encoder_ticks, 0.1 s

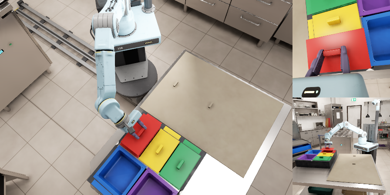R joints 12 55 0 67 46 49 74, 799 -42 144, 54 48 -69, 66 -75 0, 43. Torso joints 558. Camera 1095 -10 1081, -45 4 -89, 20 98 -6
2186,2678,2052,2813,2566,2611,2886,43,558

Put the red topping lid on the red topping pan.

2194,2696,2058,2810,2572,2607,2872,34,558
